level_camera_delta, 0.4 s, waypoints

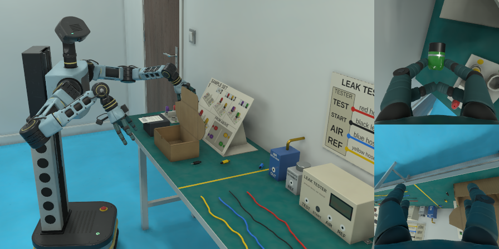R -233 663 1593, 51 86 -6, -3 9 100, 112, tips 19 -66 131, 19 66 131, -19 66 131, -19 -66 131. L 25 723 2266, 55 82 18, -59 53 -61, 26, tips 19 20 130, 19 -22 135, -19 -7 108, -19 7 108. Base. Camera 831, 0 36 93, 100 -1 0

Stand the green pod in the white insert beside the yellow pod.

R500500500t500500500i500500500m500500500r500500500 L460482479554554505485t500492497i500512497m500502499r500498499 B500500500
